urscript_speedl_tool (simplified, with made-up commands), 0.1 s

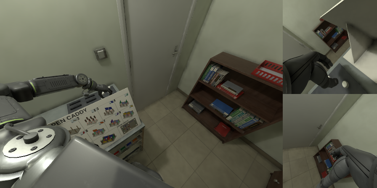R 428 111 254, 0 100 0, 39 0 92, 81, tips 13 -10 103, 18 89 104, 3 90 105, -11 90 102, -24 88 86. L -252 525 437, 3 100 -1, -90 2 -44, 36, tips 13 -15 105, 20 -63 105, 6 -64 105, -9 -34 55, -18 -32 49. Base. Head 23 49. Camera 679, 0 75 66, 100 0 0

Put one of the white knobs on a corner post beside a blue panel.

right: speedl(in_tool([0.000, 0.000, 0.000, 0.00, 0.00, 0.00]), a=5)
right: rq_move(0)
right: set_thumb([0.000, 0.000, 0.000])
right: set_index([0.000, 0.000, 0.000])
right: set_middle([0.000, 0.000, 0.000])
right: set_ring([0.000, 0.000, 0.000])
right: set_little([0.000, 0.000, 0.000])
left: speedl(in_tool([-0.040, 0.002, 0.130, -0.03, -0.06, 0.34]), a=5)
left: rq_move(142)
left: set_thumb([0.000, 0.000, 0.000])
left: set_index([0.000, 0.000, 0.000])
left: set_middle([0.000, 0.000, 0.000])
left: set_ring([0.000, 0.000, 0.000])
left: set_little([0.000, 0.000, 0.000])
set_base([0.000, 0.000, 0.00])
set_head([0.00, 0.00])
